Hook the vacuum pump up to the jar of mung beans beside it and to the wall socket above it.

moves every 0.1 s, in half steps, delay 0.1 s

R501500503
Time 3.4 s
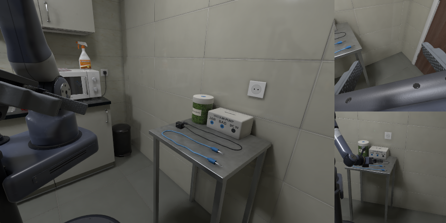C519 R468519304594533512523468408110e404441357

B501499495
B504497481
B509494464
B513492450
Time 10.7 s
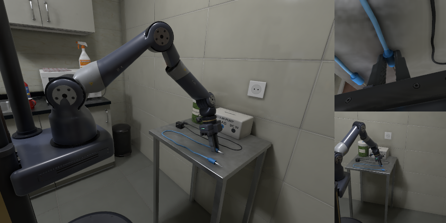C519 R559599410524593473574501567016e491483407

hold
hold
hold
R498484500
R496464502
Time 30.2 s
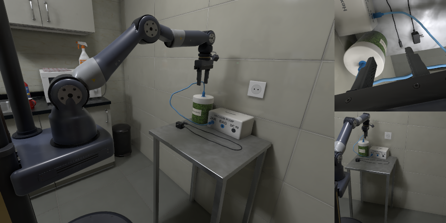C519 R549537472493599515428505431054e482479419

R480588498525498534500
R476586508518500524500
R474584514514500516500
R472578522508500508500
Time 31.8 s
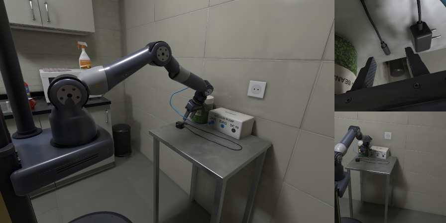C519 R534589484469589533428500431054e489496426

hold
R494510504502500500494
R490524508502498500490
R486534512
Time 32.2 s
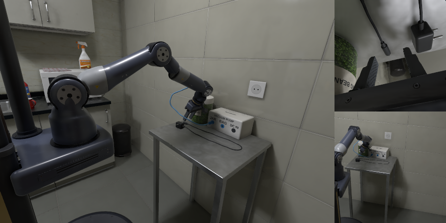C519 R533591485469589533428500431045e489497426

R486534514
R486530512
R490522506
R494512502
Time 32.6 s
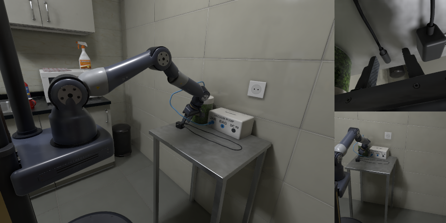C519 R531598488468589533428500430044e489501429

hold
hold
R498498498500500500460
R498498498500500500460
R500498500500500500460
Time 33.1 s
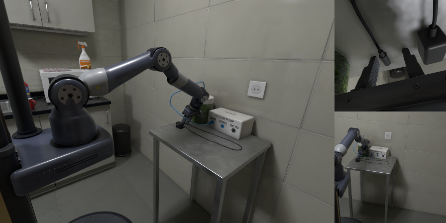C519 R530599488468589533428500430044e489502429

R500498500500500500464
hold
hold
hold
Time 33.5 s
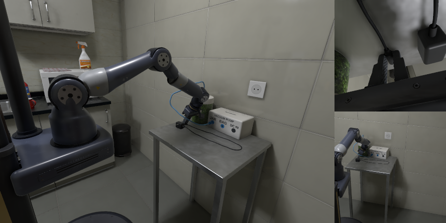C519 R530599488468589533428500430012e489502429

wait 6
R498498500
hold
hold
hold
R504488494
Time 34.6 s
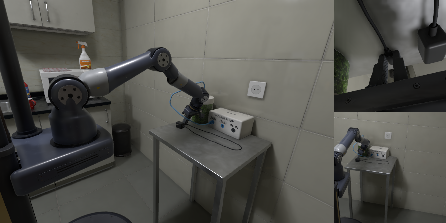C519 R530599488468589533428500430012e489502429

R508472488
R518448480
R526430472498502500500
R533416457496514500500
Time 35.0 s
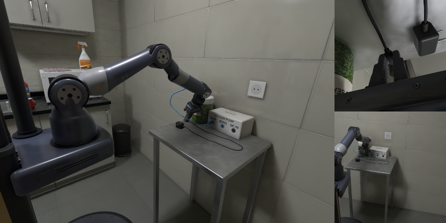C519 R533591485468589533428500431012e489499427

R537414447494528498500
R537434441490542498500
R535460441490550498500
R537474443490556496500
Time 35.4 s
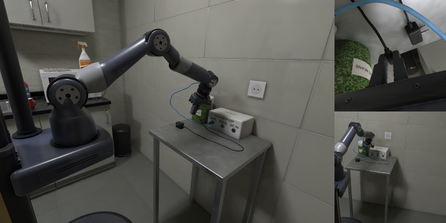C519 R542575472479591535411497455012e487484417

R539482443492558496500
R541488443494558496500
R545494443494558496500
R547496443496558496500
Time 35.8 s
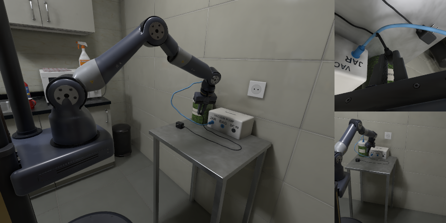C519 R550573462495593536400498492012e485478412

R549498443498558494500
R549502443502560494500
R551504445504558494500
R553510447504558494500
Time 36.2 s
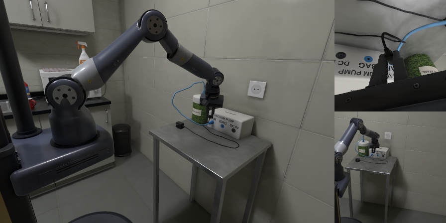C519 R563573448516593534409501541012e485475405

R555518451506558494500
R557528457508554494500
R559538465508550494500
R554550485506534494500
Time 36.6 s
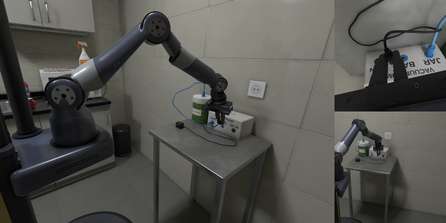C519 R576579439532590529433500574012e490479403

R544554505504518496500
R530544514502508498500
R518528512
R506512506
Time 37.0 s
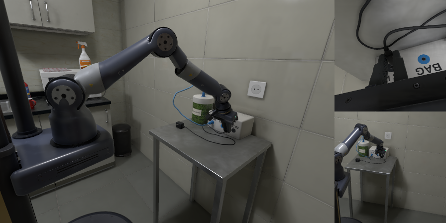C519 R583588441536589528439500580012e494488404

R500502500
hold
hold
R506498498
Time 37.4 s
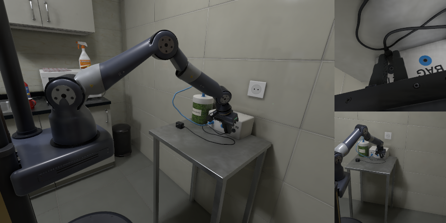C519 R583590441536589528439500580012e495490405

R512498496
R514498498
R514496502
R514498508
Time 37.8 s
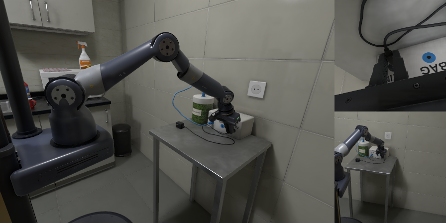C519 R587589441536589528439500579012e497492405

R516498512
R518498514
R520500516502500498500
R518500512
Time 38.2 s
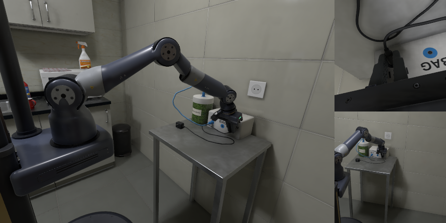C519 R589589443535589528439500579012e498496406

hold
hold
hold
hold
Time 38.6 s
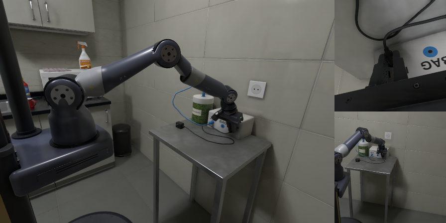C519 R590589443535589528439499579012e498497406

hold
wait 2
R506498502500500498500
R500498498
hold
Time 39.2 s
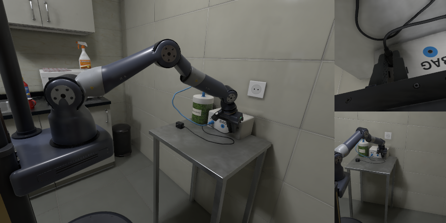C519 R590589443535589527439500579012e498496406

R500498498500500500500
hold
hold
R500498498500500500517
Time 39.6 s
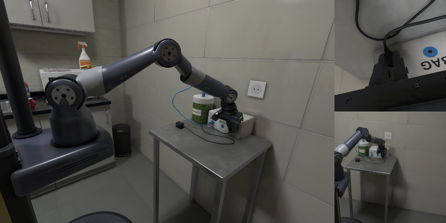C519 R590589443535590528439500579012e498496406

hold
hold
hold
hold
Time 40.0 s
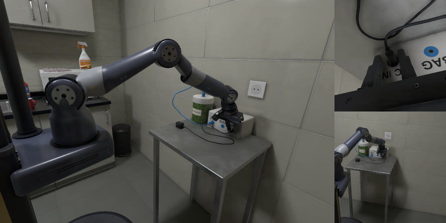C519 R590589443535590527439499579029e498497406

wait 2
R492486494
R482472488
R468450476
R455438467500502500500
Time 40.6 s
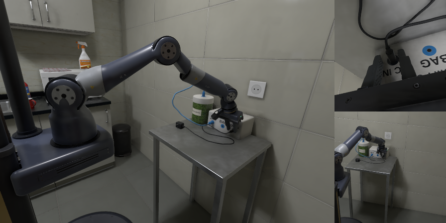C519 R588587442535590527439500579029e497493405

R437442457498506498500
R419460451496510498500
R409480449494514498500
R405498453494514496510
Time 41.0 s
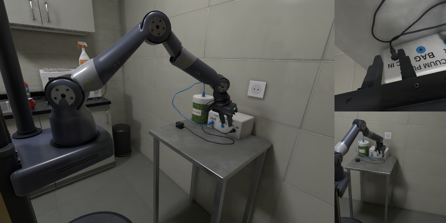C519 R573575431538589524444502583029e484471399

R398508468494510494500
R388510484496508492523
R380512502498502492500
R376514514500496490519
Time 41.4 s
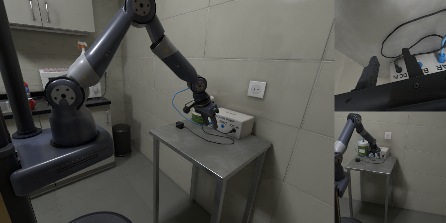C519 R550577426544588518450508587053e471459400

R378514530504492490500
R387512540506488490512
R399512550510486492500
R413510557512484494500
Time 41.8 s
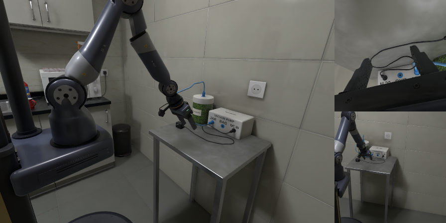C519 R525580433550583524445509583075e463455404

R423510573516480494500
R435510587518478492500
R455512591518480494500
R481514586514484496500
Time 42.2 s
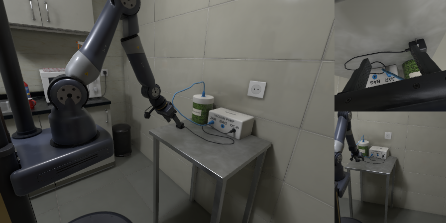C519 R511582447550578538435504576075e461456411

R511518574510490498500
R535520563
R541518547
R530512530
